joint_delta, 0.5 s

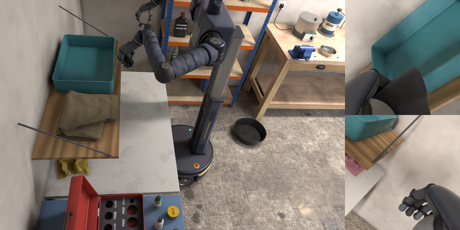R joints 14 121 -48 127 52 -10 55, 395 -442 1195, 9 1 -100, 99 10 9, 55, tips 15 12 124, 21 82 125, 4 82 125, -13 82 122, -27 84 109. L joints 88 39 -84 120 54 -91 83, 511 109 1252, -1 0 -100, -100 -7 1, 12, tips 17 -34 123, 21 -61 125, 4 -61 125, -13 -58 122, -28 -59 109. Torso joints 930. Base. Camera 504 1382 2204, -16 -66 -73, -99 10 13

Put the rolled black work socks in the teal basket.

R500500499500500500500500t500500500i500500500m500501500r500500500l500499500 L500500500500500500500488t499491497i500506498m500502499r500501500l500500500 B511500500
